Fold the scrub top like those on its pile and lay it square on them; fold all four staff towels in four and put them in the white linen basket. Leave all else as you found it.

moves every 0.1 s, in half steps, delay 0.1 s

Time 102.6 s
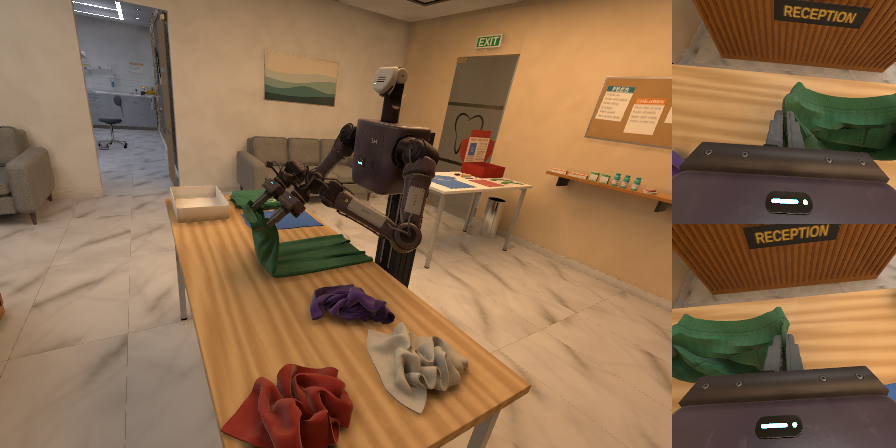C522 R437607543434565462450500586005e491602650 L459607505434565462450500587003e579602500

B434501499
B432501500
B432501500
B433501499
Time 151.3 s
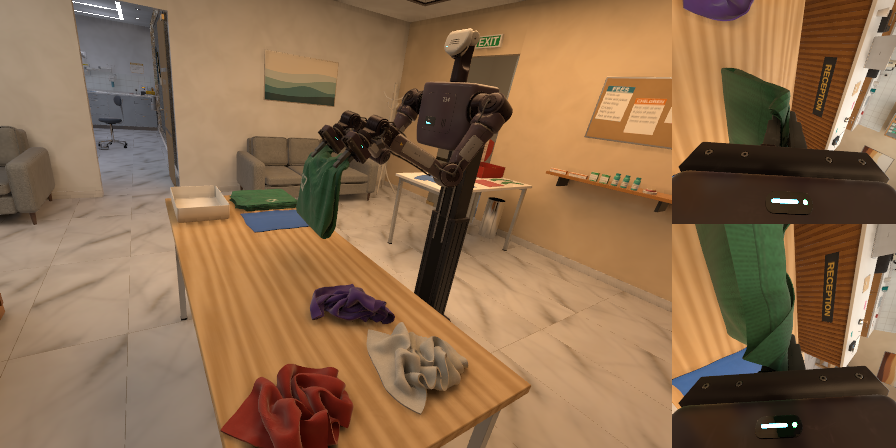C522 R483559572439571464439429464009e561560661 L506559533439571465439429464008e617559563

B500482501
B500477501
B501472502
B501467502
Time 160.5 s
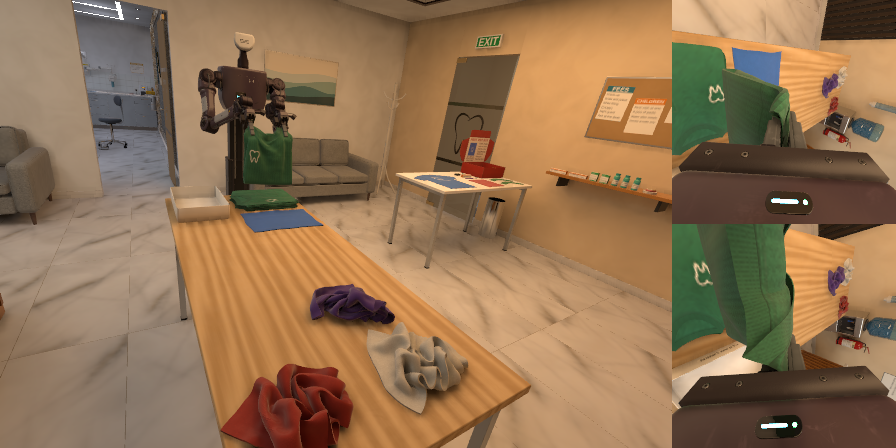C522 R395559681534571438534429438008e310559762 L436559703534571438534429438008e409559815

hold
hold
hold
hold
hold
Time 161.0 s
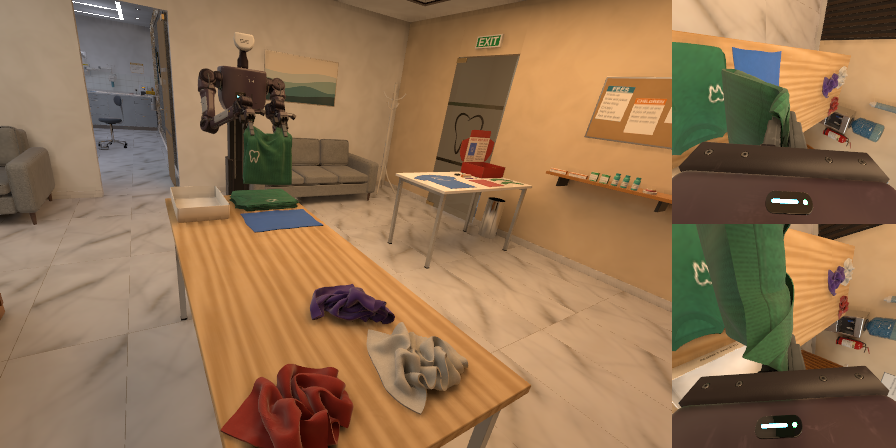C522 R395559681534571438534429438008e310559762 L435559703534571438534429438008e409559815

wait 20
B500499501
B500495504
B499489510
B498481517
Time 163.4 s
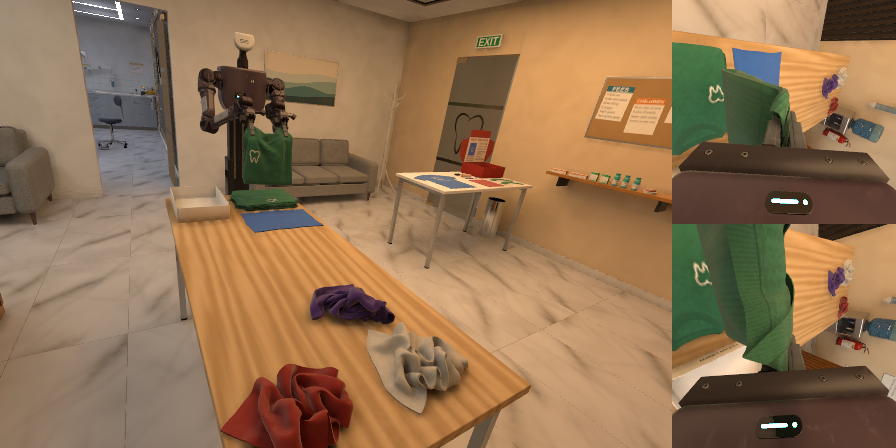C522 R396559681535571439535429439008e309559761 L436559704535571438535429438008e407559815

B498474523
B498468529
B498462534
B497457539
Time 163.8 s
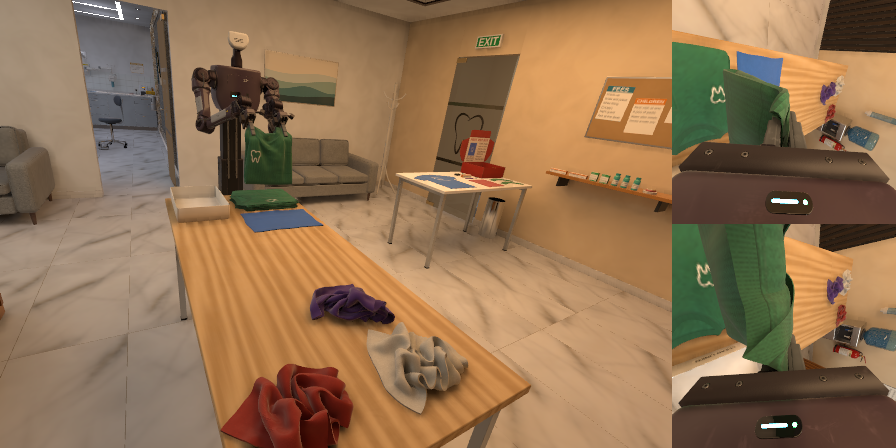C522 R397559681540571442540429442008e304560753 L434559707540571442540429442008e397559816

B497452543
B498448548
B498444551
B498441553
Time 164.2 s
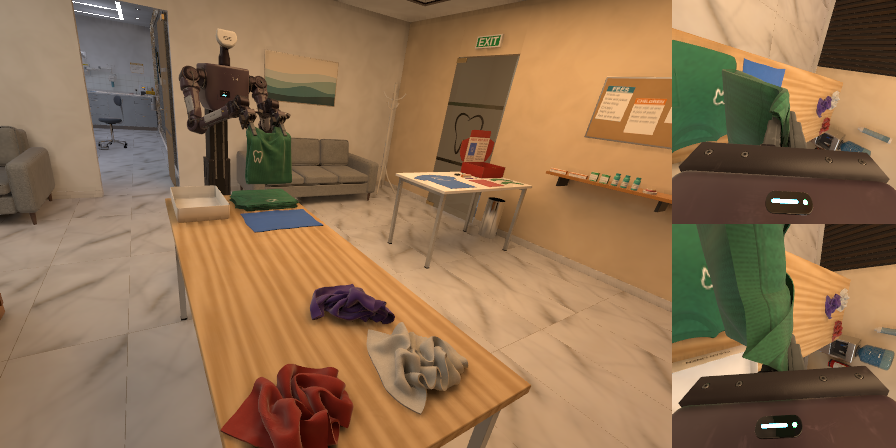C522 R399559681548571448548429448008e297559739 L433559712548571448548429448008e380559814

B497439555
B497437557
B498436558
B498436558
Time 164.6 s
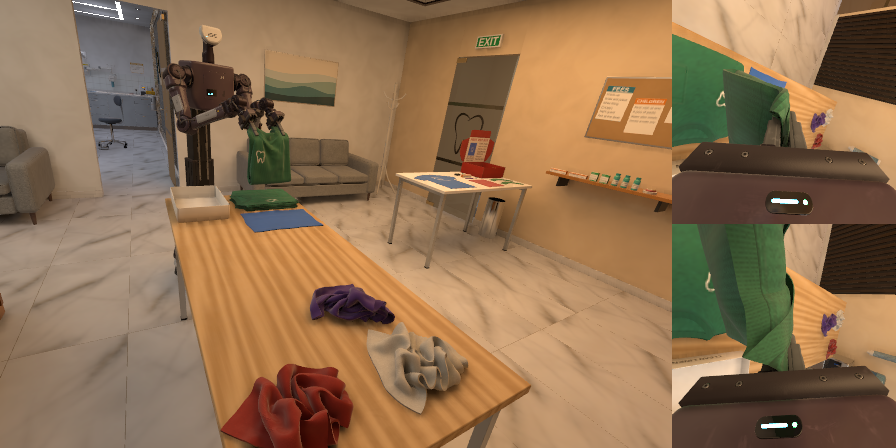C522 R401559681556571457557429457008e291559721 L429559718556571457556429457008e359559809

B498437558
B498438557
L498498502 B498440554
B497443552
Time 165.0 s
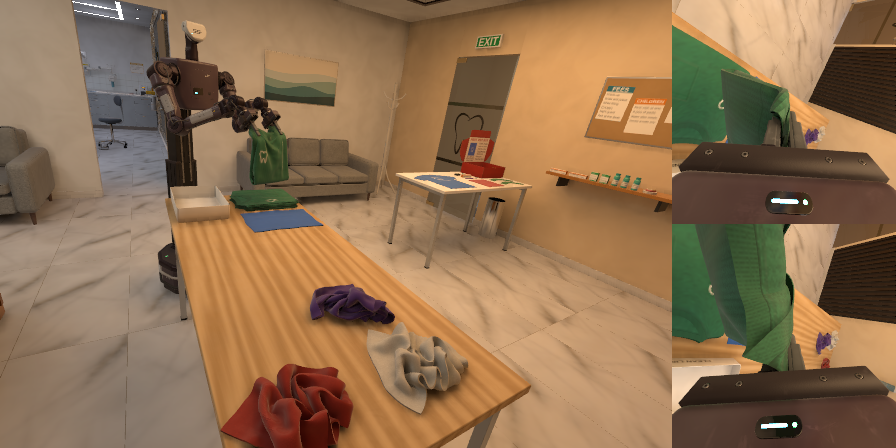C522 R404559681563571468563429468008e288559701 L425559722563571467563429467008e340559800

B497447549
B497451545
B498455540
B498461536
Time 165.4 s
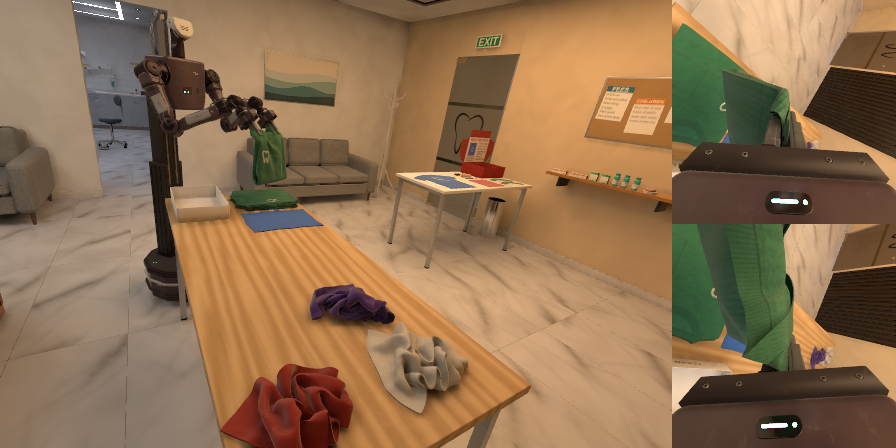C522 R405559682566571476567429476008e288559689 L421559725566571476566429475008e329559794

B498467531
B498473525
B499479519
B499486513
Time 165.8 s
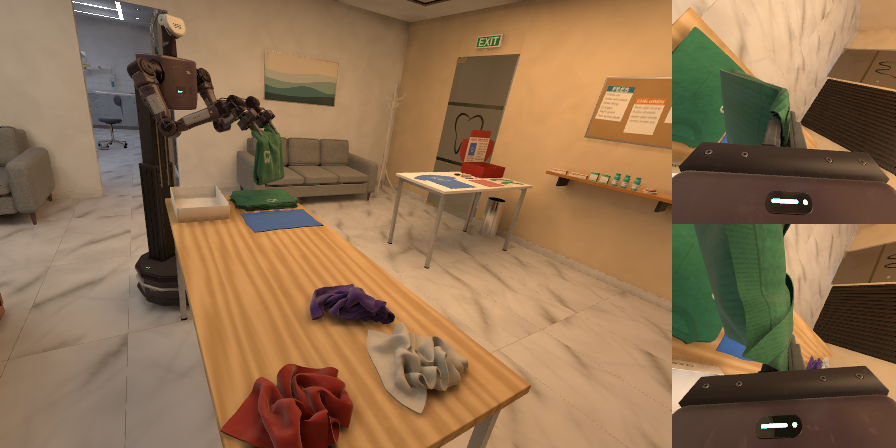C522 R407559683568571482569429482008e290559677 L418559727568571482568429482008e319559785

B499492507
hold
hold
hold
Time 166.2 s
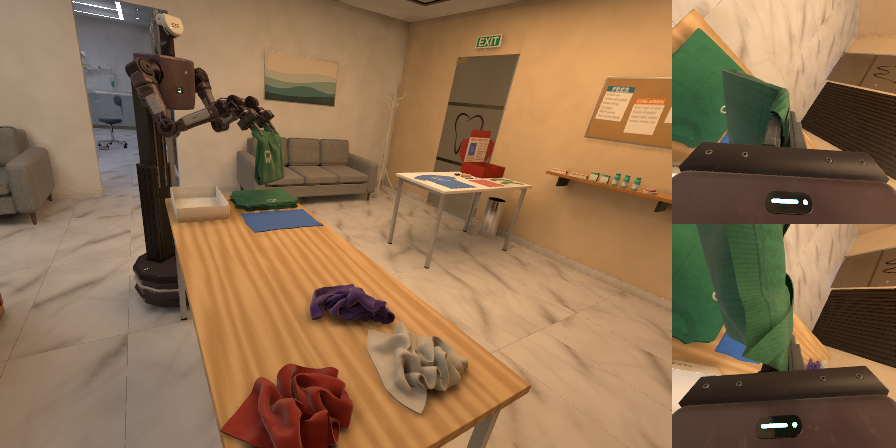C522 R407559683568571483569429483008e290559676 L418559728568571483569429482008e318559784

hold
hold
hold
hold
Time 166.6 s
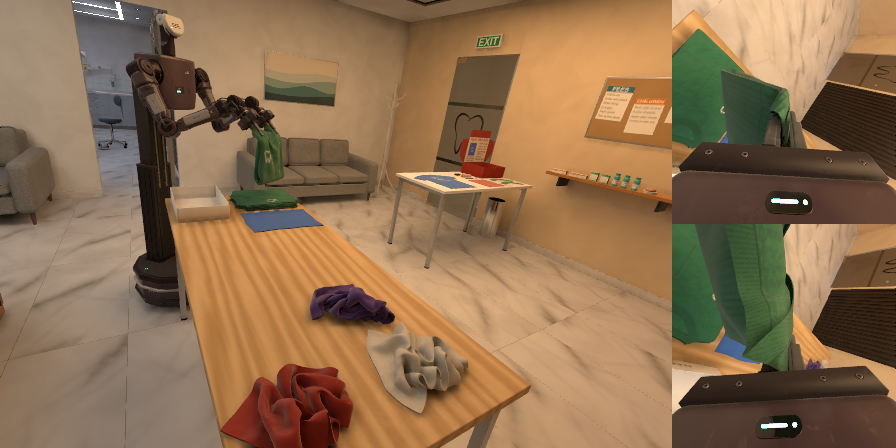C522 R407559683568571483569429483008e290559676 L418559728568571483569429483008e318559785

hold
hold
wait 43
R519496508500490500500 L501498512500488500500
R540496517500478498500 L506496524500478500500
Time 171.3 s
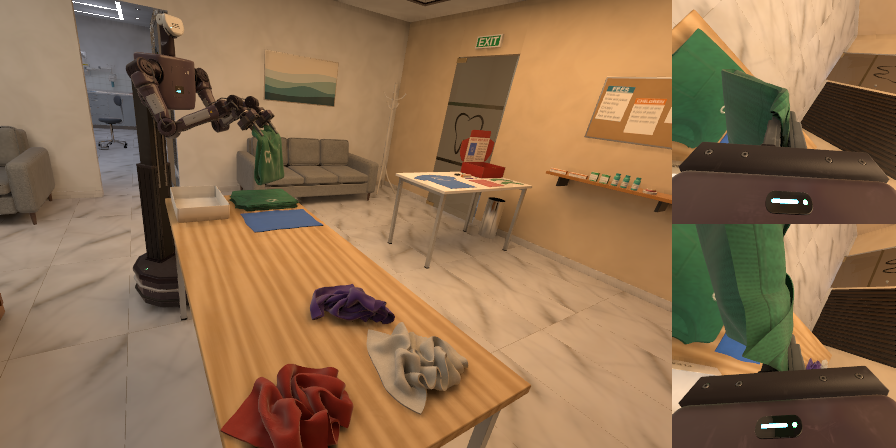C522 R407559683568571483569429483008e290559676 L418559728568571483569429482008e318559784

R548498522500474498500 L511496529498474498500
R548500522498476498500 L509498529498474498500
R546498522498476498500 L506498528500474498500
R544496522500474498500 L506496526500474500500
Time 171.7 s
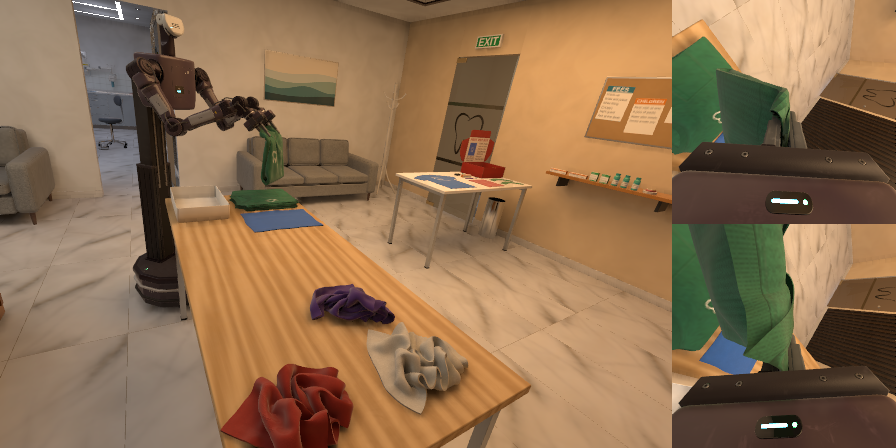C522 R419559688571570496570429497008e297556688 L420559734571570496570429497008e327554791

R542496524500474498500 L506496524500476500500
R543496526500476498500 L506496522500476498500
R545498528500476498500 L504496520500474498500
R545496530500474500500 L506496522500472500500
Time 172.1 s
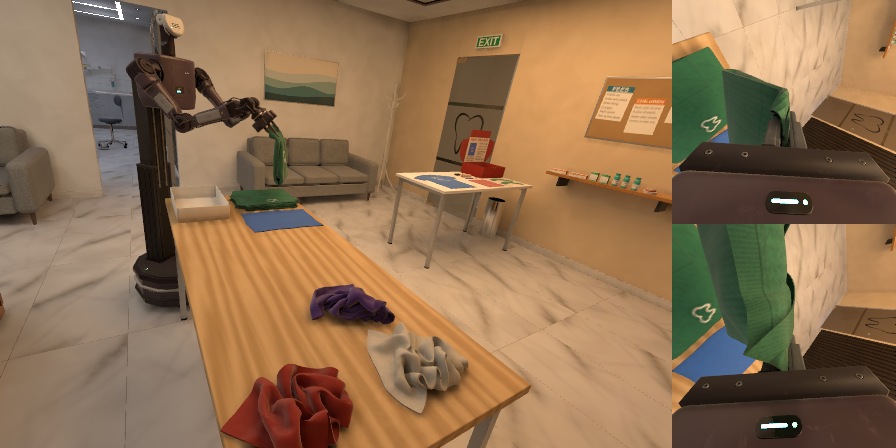C522 R428559692571570508569428508008e303551692 L422559738571569508569428507008e333549793

R543496528500472500500 L506496520498472500500e532462495
R543496530500472498500 L504496518498474500500e528466498
R543498532500474498500 L504496520500474500500e523468492
R541496532498474500500 L504496518500474500500e519470484
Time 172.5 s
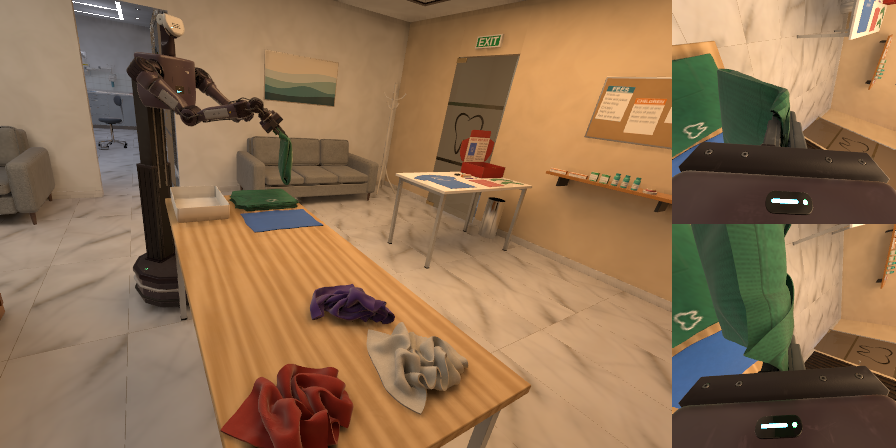C522 R440559700568570524566428523008e315537693 L425559743568569524566428523008e342538794

R534494525498478500500 L501496514500478500500e511480485
R526496518500484498500 L499496510498482500500
R522498516500486498500e536406481 L499496510498484500500
R511496515500488500500e531406485 L497494506500488500500
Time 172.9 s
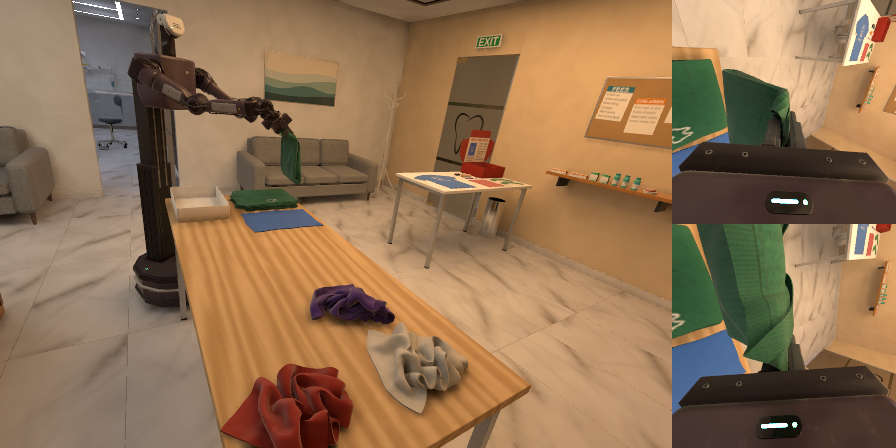C522 R449560705563570534561428533008e324520689 L426559746563570534561428533008e345533792

Re517442488
hold
hold
hold
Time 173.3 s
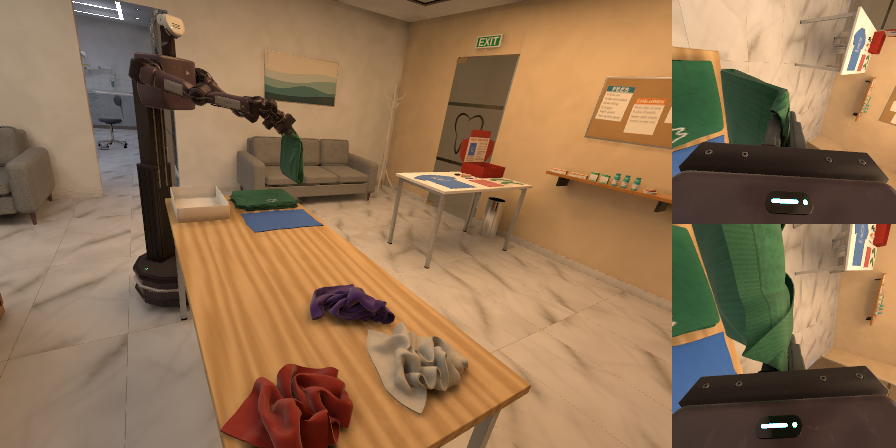C522 R451559707562570537560428535008e326514689 L426559746562570537560428535008e346532792

L496496500
hold
hold
hold
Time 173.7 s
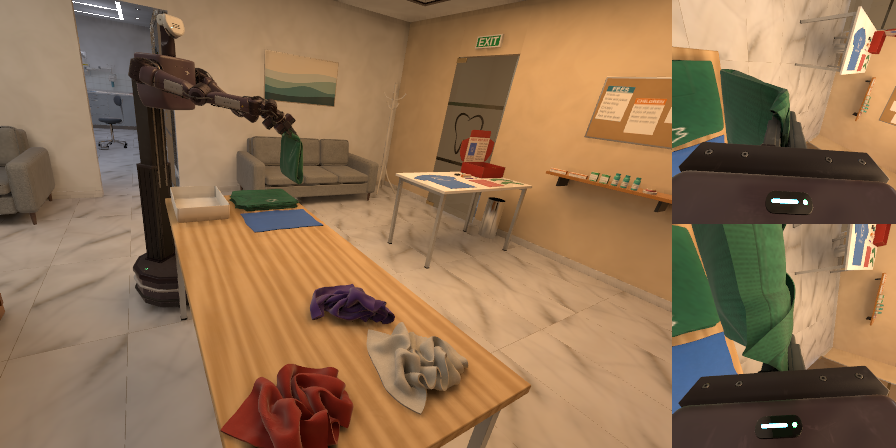C522 R451559707562570537560428535008e326514689 L426559746562570537560428535008e346532792

hold
hold
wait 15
R488500501 L494502501
R488514501e502508496 L494516501e495526490
